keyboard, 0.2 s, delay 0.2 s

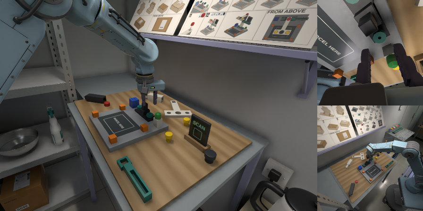R -43 278 584, 2 100 0, 96 -2 28, 35. Camera 392, 2 44 90, 100 -5 0

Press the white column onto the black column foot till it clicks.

> a3 r7 w37 k1 q14 l7 z36
